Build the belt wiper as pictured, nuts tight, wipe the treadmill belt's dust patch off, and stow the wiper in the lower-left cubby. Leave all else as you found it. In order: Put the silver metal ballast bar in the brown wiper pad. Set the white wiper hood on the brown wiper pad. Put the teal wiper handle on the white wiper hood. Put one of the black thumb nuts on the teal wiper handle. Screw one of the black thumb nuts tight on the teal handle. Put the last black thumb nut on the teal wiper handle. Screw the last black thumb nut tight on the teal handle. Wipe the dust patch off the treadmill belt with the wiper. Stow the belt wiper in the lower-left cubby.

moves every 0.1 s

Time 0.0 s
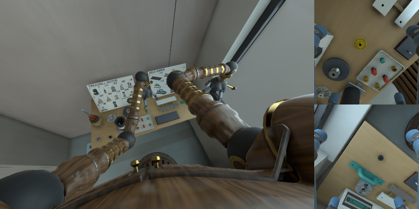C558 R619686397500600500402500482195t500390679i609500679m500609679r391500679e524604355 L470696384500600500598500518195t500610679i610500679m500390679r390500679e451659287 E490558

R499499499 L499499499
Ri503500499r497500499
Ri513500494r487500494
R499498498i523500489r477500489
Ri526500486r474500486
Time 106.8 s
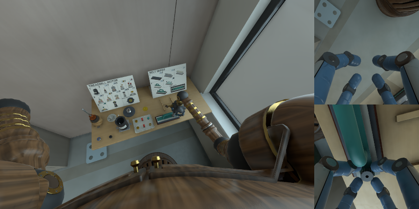C558 R546730371500600500562500579033t500473678i525500678m500526678r474500678e598663281 L354655198500600500598500518040t500530679i530500679m500471679r470500679e350591300 E490558

R502497499500481500500t500501501m500501501e518489512
R501498499500471501500t500500501
R501499500500465501500i501500501
R501500500500477501500
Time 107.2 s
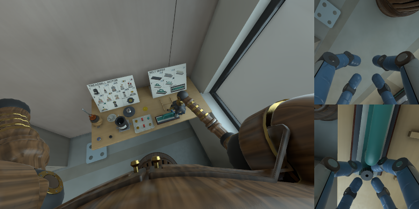C558 R546729371500600500525500597034t500473679i526500679m500527679r474500678e608657287 L354655198500600500598500518040t500530679i530500679m500471679r470500679e350591300 E490558

R501500499500492500500
R501499498r499500501
R501499499
Rt500503500i496500500m500497500r502500501
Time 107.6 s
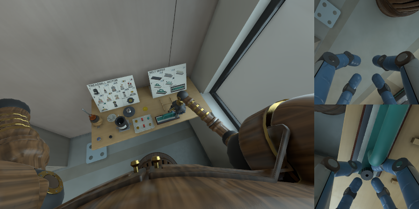C558 R546729371500600500518500598034t500473679i527500679m500527679r473500679e609655288 L354655198500600500598500518040t500530679i530500679m500471679r470500679e350591300 E490558

Rt500505500i494500500m500495500r505500500
Rt500505500i494500500m500495500r506500500
Rt500505500i493500499m500495500r506500499
Rt500505500i496500499m500495500r506500499
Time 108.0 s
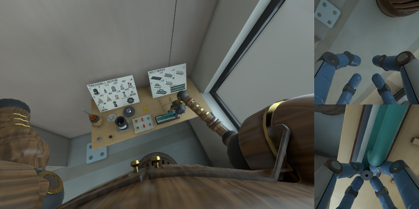C558 R546729371500600500518500598025t500478679i522500680m500523679r478500679e609656288 L354655198500600500598500518040t500530679i530500679m500471679r470500679e350591300 E490558

Rt500501499m500498499r503500499
Rt500508495i486500493m500487493r513500493
R501503499t500516490i475500485m500476485r524500485
R501505499t500518489i472500482m500474483r526500483
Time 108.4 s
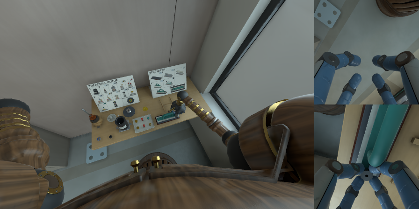C558 R546729371500600500518500598021t500480678i520500679m500521678r480500678e609656288 L354655198500600500598500518040t500530679i530500679m500471679r470500679e350591300 E490558

R501504499500506501500t500515492i476500486m500478487r522500487
R501503499500513500500t500516490i474500484m500475485r525501485
R501503499500516500500t500518489i471501482m500473483r527501483
R501503499500516500500t500519489i470501481m499471482r528500482
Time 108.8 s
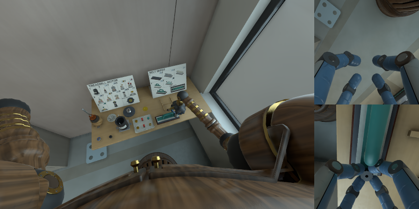C558 R546730371500600500536500593020t500481677i520498679m502520678r480502678e606658286 L354655198500600500598500518040t500530679i530500679m500471679r470500679e350591300 E490558

R501503499500516500500i470502481m498472482r528498482e489507494
R501503499500516500500i470503480m497472482
R501502499500516500500i470505481m495472482r527495483
R501502499500516500500
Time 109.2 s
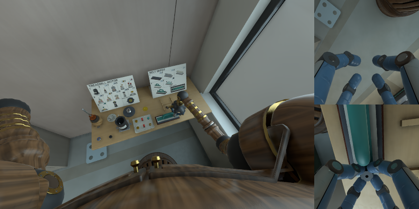C558 R546730371500600500557500582018t500482677i519496678m505519677r481504677e601661282 L354655198500600500598500518040t500530679i530500679m500471679r470500679e350591300 E490558

R501502499500516500500i471508481m492473483r527492483
R501502499500516500500
R501502499500510499500i472510481m490473483r527490483
hold
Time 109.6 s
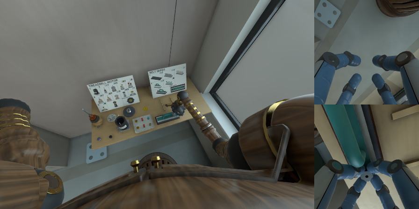C558 R546730371500600500570500571018t500482677i519496678m504519677r481504677e596664280 L354655198500600500598500518040t500530679i530500679m500471679r470500679e350591300 E490558

R501502499500501500500i472511481m490473483r527489483
hold
Rt500514492i478504487m492479488r521496488
Rt500505498i492503497m497492497r508497497
Rt500499500i501500500m501500500r500501500
Rt500499500m500501500r499500500
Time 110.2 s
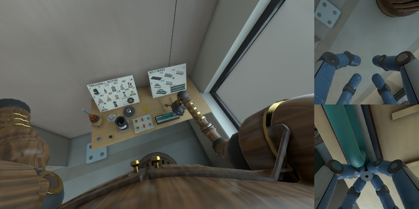C558 R546730371500600500570500571020t500481678i520496679m505520678r480505678e596664280 L354655198500600500598500518040t500530679i530500679m500471679r470500679e350592300 E490558

Rt500498499i501500499m499502499r498500499
Rt500498499i501500499m499502499r498499499
Rt500496500i503500500m500503500r496499500
Rt500496500i504500500m500503500
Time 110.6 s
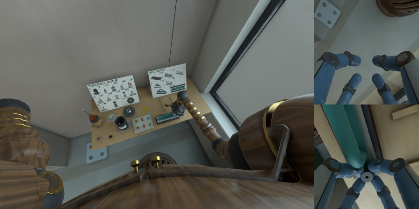C558 R546730371500600500570500571025t500478677i522496678m504523677r478504677e595664279 L354655198500600500598500518040t500530679i530500679m500471679r470500679e350591300 E490558

Rt500496501i503500500m500501500r498500500
Ri501500500
R501499499500499500500
R501498499500493500500t500499500
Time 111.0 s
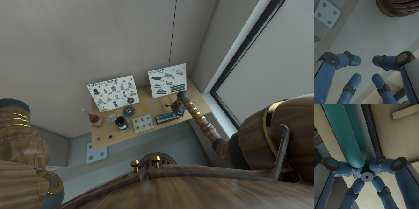C558 R546730371500600500570500571030t500475678i525496678m504524677r476504677e596664279 L354655198500600500598500518040t500530679i530500679m500471679r470500679e350591300 E490558

R501497499500486500500e514492510
R501497500500482500500i501502500m498501500r499499500
R502497500500480500500t500500501i502503501m497502501r498498501
R501498499500471501500t500499501m497502501r498497501
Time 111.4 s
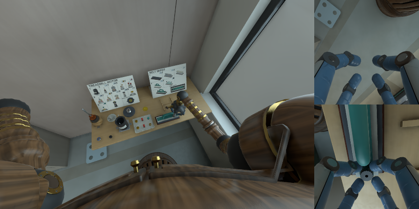C558 R546729371501600500550500587032t500474678i525497678m503525678r475503677e602660283 L354655198500600500598500518040t500530679i530500679m500471679r470500679e350591300 E490558

R501499499500465501500i502502501m498502501r498497501
R502500499500477500500
R501500499500492500500i501501500m499501501
hold
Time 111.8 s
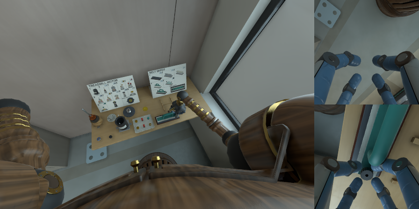C558 R546729371501600500517500598034t500473679i527499679m501527679r474500678e609656288 L354655197500600500598500518040t500530679i530500679m500471679r470500679e350591300 E490558

R501499499
Rt500502500i497500500m500497500r502500501
Rt500505500i495500500m500494500r504500501
hold
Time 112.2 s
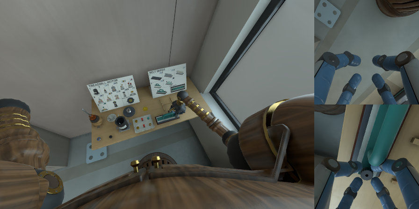C558 R546729371500600500518500598030t500475679i525500679m500525679r475500679e609656288 L354655198500600500598500518040t500530679i530500679m500471679r470500679e350591300 E490558

Rt500505500i495500500m500494500r506500500
Rt500505500i495500500m500494500r506500500
Rt500505500i494500499m500499499r506500499
Rt500504498i494500497m500493496r507500497
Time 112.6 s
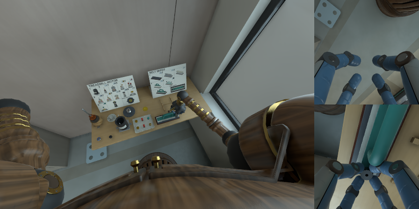C558 R546729371500600500518500598023t500479680i521500680m500522680r479500680e609656288 L354655198500600500598500518040t500530679i530500679m500471679r470500679e350591300 E490558

R501503499t500511493i483500490m500481489r518500489
R501505499500501501500t500518488i473500482m500470481r528499481
R501504499500507501500t500520488i470500481m499468480r530499480
R501503499500513500500r529499481
